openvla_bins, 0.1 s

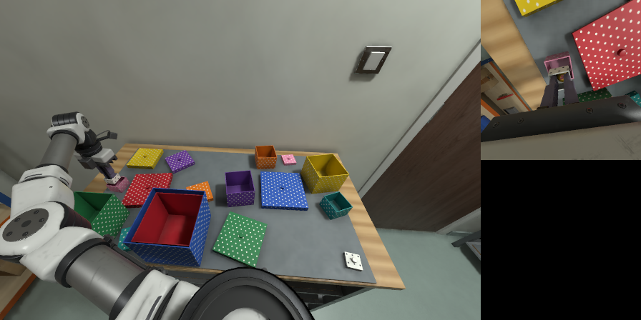R -501 59 659, 0 74 67, 99 11 -13, 12. Base. Camera 587, 0 -72 -69

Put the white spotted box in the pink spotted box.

127 128 131 128 127 127 39 128 128 128
